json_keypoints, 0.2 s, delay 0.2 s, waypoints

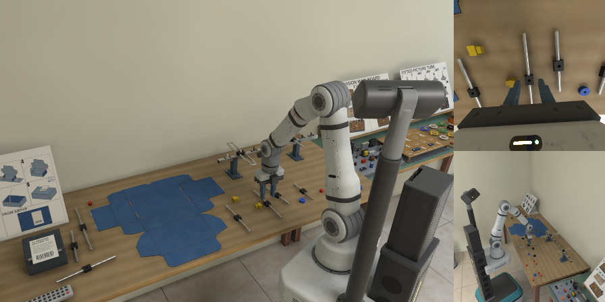R 427 -86 49, 0 0 -100, -33 -94 0, 37. Base. Camera -330 1009 1003, 58 -65 -49, -73 -68 2
{"arm": {"points": [426.8, -86.5, 168.6, 436.2, -59.6, 48.6, 417.3, -113.3, 48.6]}, "base": [0.0, 0.0, 0.000]}

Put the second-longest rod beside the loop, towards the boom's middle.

{"arm": {"points": [423.3, -82.8, 159.0, 432.7, -55.9, 39.0, 413.9, -109.6, 39.0]}, "base": [0.0, 0.0, -0.001]}
